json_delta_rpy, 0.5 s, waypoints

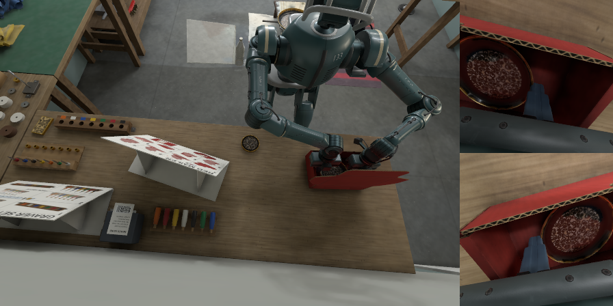R 475 70 20, 14 13 -98, 0 99 13, 0. L 482 212 20, 14 -4 -99, 0 100 -4, 0. Base. Camera 769 -344 906, -38 1 -93, -3 100 2

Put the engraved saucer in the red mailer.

{"right": {"position": {"x": -1.3, "y": -7.5, "z": 0.6}, "rotation": {"roll": 0.9, "pitch": 0.0, "yaw": 0.5}}, "left": {"position": {"x": -0.3, "y": 6.1, "z": 0.8}, "rotation": {"roll": -0.9, "pitch": -0.1, "yaw": -0.1}}, "base": {"forward": -0.1, "left": 0.0, "turn_left": 0.0}}
